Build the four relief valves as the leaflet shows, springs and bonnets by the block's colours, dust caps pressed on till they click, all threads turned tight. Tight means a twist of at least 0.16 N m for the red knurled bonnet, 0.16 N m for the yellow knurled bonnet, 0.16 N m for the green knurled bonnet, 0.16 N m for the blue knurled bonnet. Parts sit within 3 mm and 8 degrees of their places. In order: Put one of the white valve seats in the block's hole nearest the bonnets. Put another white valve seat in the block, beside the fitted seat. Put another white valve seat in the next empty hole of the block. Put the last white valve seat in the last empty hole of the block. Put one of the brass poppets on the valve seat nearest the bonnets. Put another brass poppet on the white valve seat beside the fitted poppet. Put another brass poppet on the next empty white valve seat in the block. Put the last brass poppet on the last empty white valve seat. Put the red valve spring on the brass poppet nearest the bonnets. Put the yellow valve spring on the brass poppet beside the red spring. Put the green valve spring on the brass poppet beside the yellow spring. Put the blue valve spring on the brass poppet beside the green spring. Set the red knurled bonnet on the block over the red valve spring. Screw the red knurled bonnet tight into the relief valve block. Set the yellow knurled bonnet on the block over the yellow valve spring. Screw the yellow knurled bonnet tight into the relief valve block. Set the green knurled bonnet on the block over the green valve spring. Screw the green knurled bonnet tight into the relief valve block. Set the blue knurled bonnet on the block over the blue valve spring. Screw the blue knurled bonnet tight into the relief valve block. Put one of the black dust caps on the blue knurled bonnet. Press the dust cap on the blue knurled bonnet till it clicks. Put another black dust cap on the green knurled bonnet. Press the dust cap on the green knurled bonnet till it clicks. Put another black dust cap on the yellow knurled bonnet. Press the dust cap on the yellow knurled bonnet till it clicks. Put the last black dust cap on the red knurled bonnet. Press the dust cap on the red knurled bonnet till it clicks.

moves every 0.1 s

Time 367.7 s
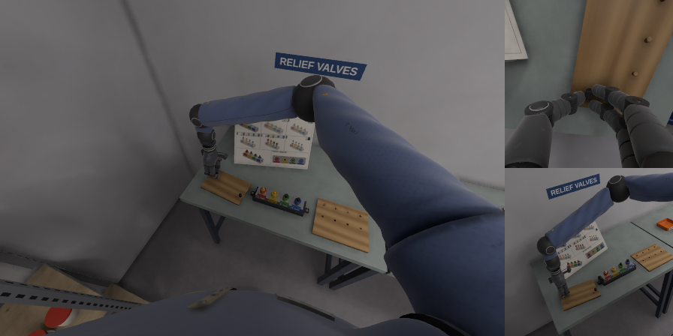C550 R450696407500600500470500405007t500482677i515514678m485510678e541566367

R499499499t500505499m500499499
hold
R501495498i500496499
R504490497
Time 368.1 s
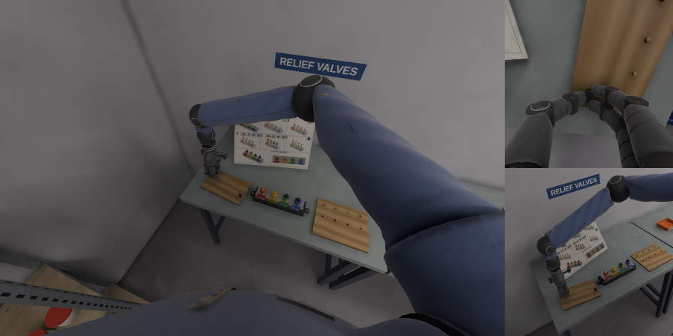C550 R450696407500600500470500405005t500484677i515514679m485509677e542566367

R514485492i500495498e516488503
R528483484
R540482478
R549484474
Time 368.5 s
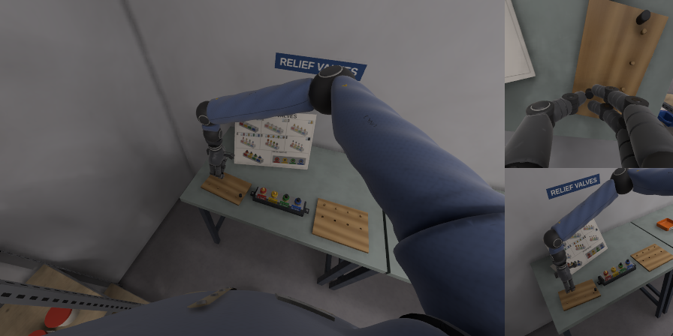C550 R461690401500600501470501405005t500484677i515514679m485509677e556560369

R552484473
R553484472
R552485471e554486494
R552485472
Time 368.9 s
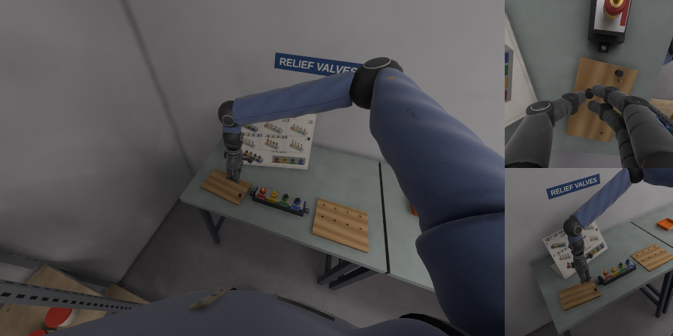C550 R482684390499600501470501405005t500484677i515514679m485509677e580555367

R551485472
R552485471
R551486473
R548487474e548488483
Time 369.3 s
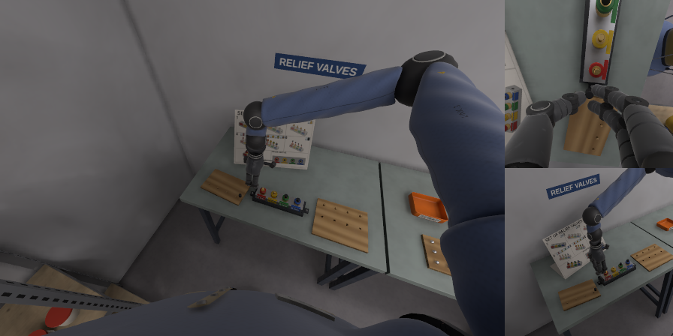C550 R505678379499600501470501405005t500484677i515514679m485509677e603550362

R542490477
R535494481
R526499485
R517503490
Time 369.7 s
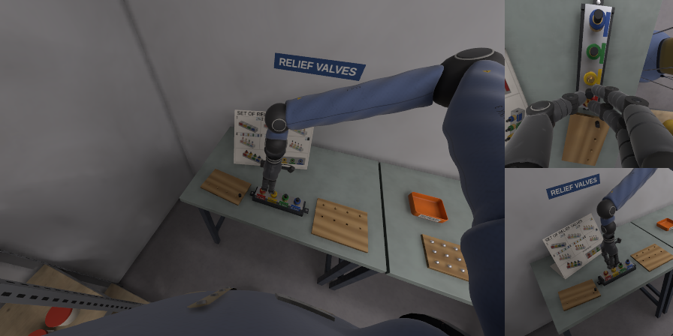C550 R520675371499600501470500405005t500484677i515514679m485509677e618547356

R509505494
R503505497
R500503499
hold
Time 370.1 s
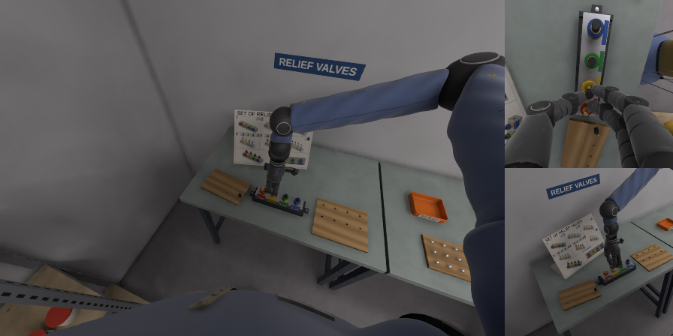C550 R523678369500600500470500405005t500484677i515514679m485509677e621549354

hold
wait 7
R498499499
hold
hold
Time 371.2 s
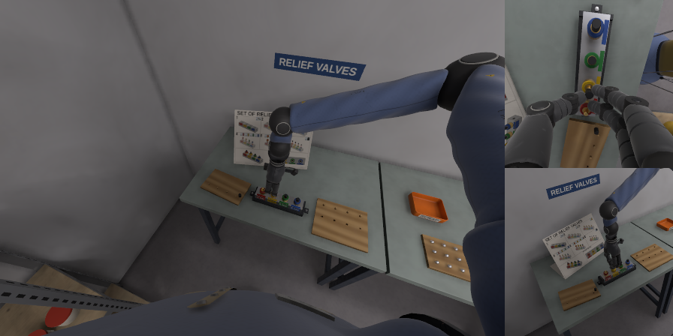C550 R523678369500600500470500405005t500484677i515514679m485509677e621549355

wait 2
R500500498
R500501498
R500502499
R499502500
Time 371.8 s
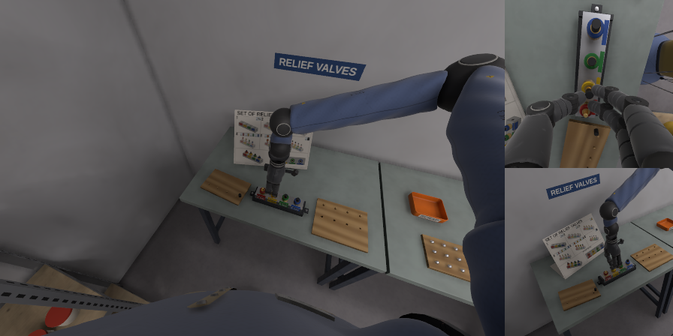C550 R523679369500600500470500405005t500484677i515514679m485509677e621550354

R499503499
R499503499
R499504499
R499504499
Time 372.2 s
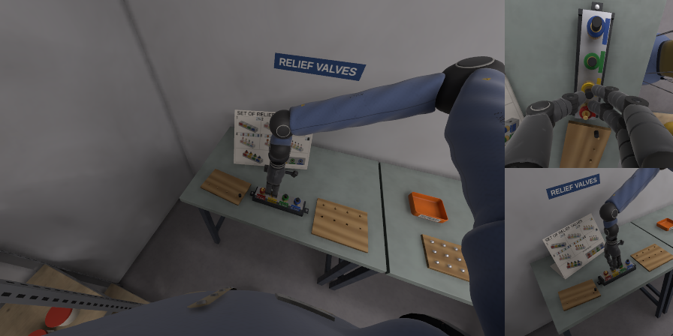C550 R523681369500600500470500405004t500484677i515514679m485509677e621551355

R499504499
R498503499
hold
hold
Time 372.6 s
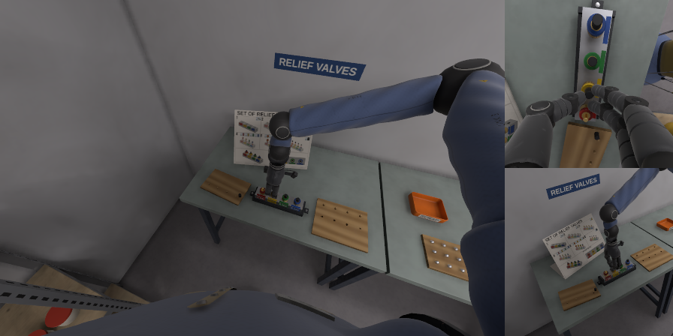C550 R523682369500600500470500405005t500484677i515514679m485509677e620552355

R499499499
hold
hold
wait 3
Rt500502499i500498499
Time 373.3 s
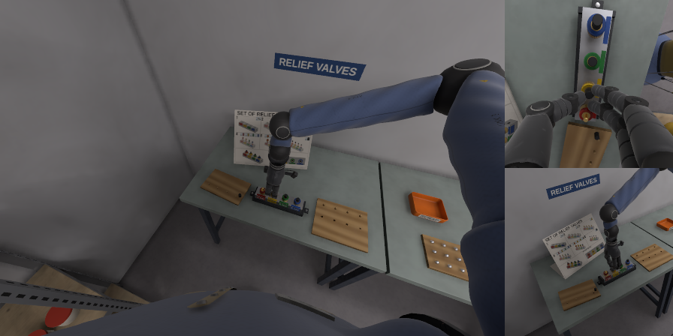C550 R523682369500600500470500405005t500484677i515514679m485509677e620552355

R499498499t500501500i500499500
Rt500499500i500501500m500501500
Rt500497500i500502500m500503500
Rt500496500i500504500m500504500
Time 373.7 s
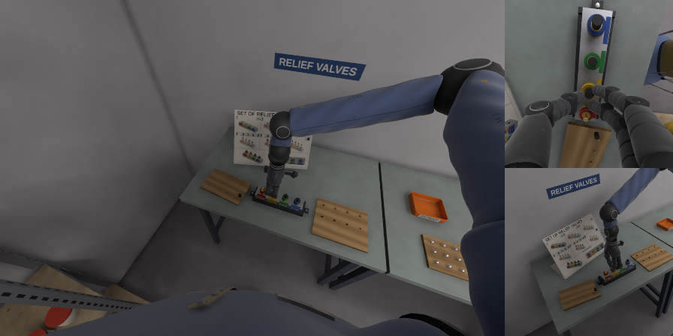C550 R523682369500600500470500405009t500482677i515515679m485510677e620552355

Rt500495500i500506500m500508500
Rt500497500m500508501
Rt500499500i500502500
Ri500500499m500504500
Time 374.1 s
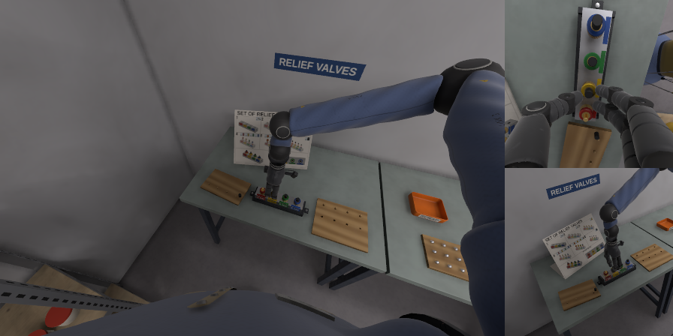C550 R523682369500600500470500405018t500478677i515520679m485519678e621552355

Rm500502500
R499498499
R499495499
R499491499
R498487499
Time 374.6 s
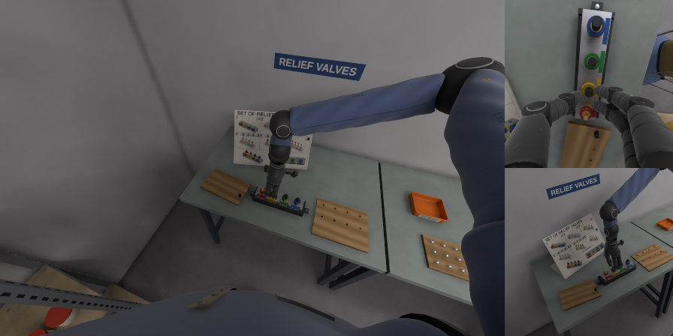C550 R523680369500600500470500405018t500478677i515519678m485519678e621551354

R498487497
R498491492
R498496488
R498499486
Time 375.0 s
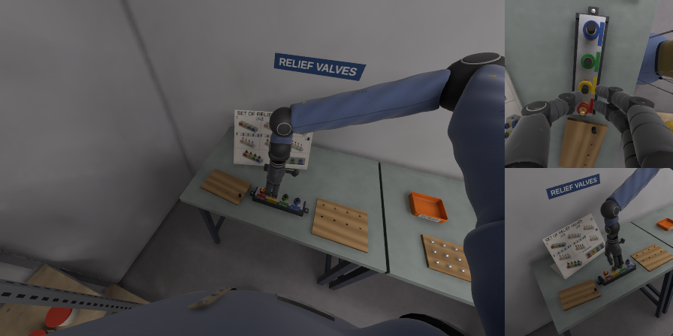C550 R523677367500600500470500405018t500478677i515519678m485519678e621549354

R498501487
R499504492
R499506497
R499507499
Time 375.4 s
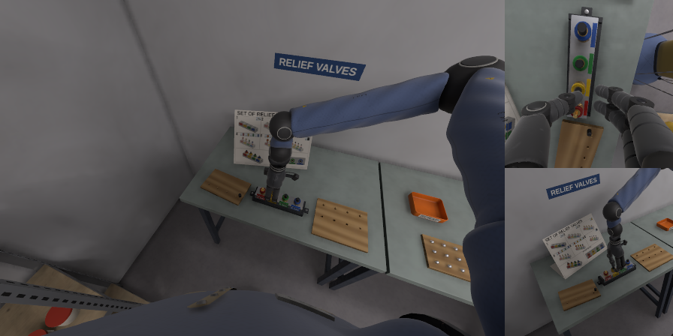C550 R523678364500600500470500405018t500479677i515519678m485519678e621551354

R499506499
R499508499
R499509499
R498509498
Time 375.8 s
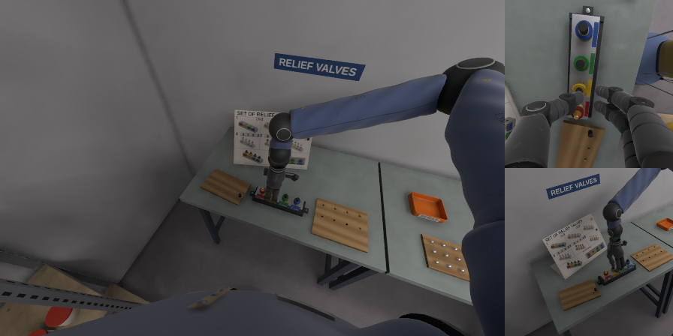C550 R523679365500600501469501405016t500480675i515519678m485519678e621551355

hold
R498508497t500497502
hold
R497506497
R495500496t500496503
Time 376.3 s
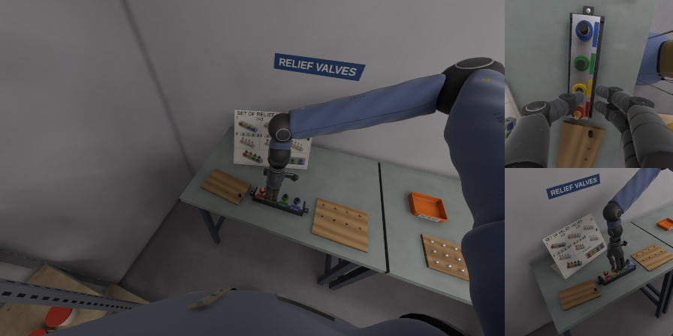C550 R523679364501600502469502405017t500480675i515519678m485519678e621551355

R488497496498498501500
R472500494498492500500e477501511
R457505494499485500500
R447513498499479500500t500501500
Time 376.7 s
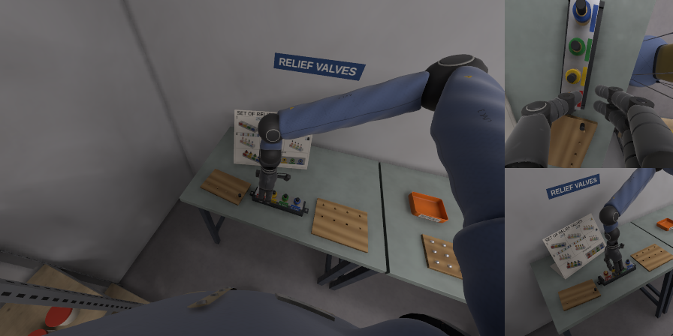C550 R512680362501600500480500402020t500477678i515519678m485519678e610552359

R445517505500476500500t500502499e450512518
R449518512500476500500e451510515
R456516517500479500500e457508512
R465512517501484501500e465505508
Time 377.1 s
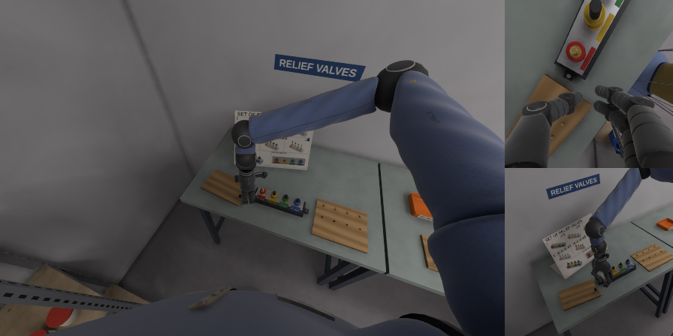C550 R492688367501600499514499401018t500478677i515519678m485519678e589556366

R473510514501488501500e475506505
R481504512501492501500
R488505507500496500500
R492501504
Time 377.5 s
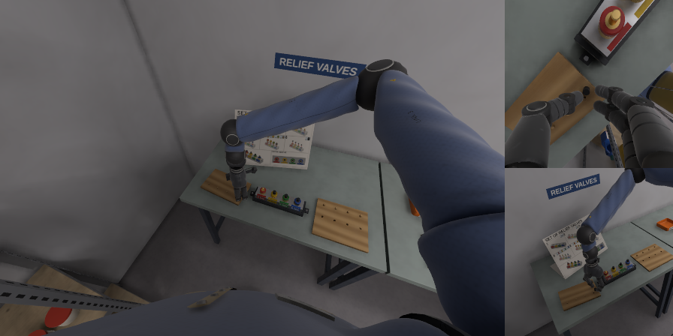C550 R483691372500600499526499404018t500478677i515519678m485519678e580557368

R495501502
hold
hold
hold
hold
